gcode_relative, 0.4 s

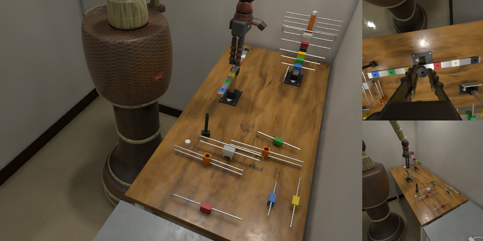R 395 282 209, 0 0 -100, -27 96 0, 29. Base. Camera 1010 -637 851, -53 51 -68, 69 72 0

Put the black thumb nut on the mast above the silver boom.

G91 G1 X1.1 Y-1.4 Z0.1 A0.0 B0.0 C0.0 S19.5
